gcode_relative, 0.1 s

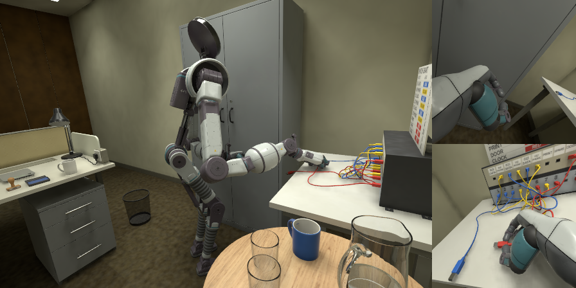R 621 -419 784, 64 33 -69, 47 -88 1, 0, tips 22 45 133, 28 74 136, 9 55 80. L 345 -118 756, 68 -54 -49, -61 -79 1, 5, tips 24 -40 133, 26 -77 135, 8 -54 93. Base. Camera -305 -1346 1251, 30 92 -24, 94 -33 -7

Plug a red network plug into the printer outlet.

T1 G91 G1 X0.0 Y-0.1 Z6.3
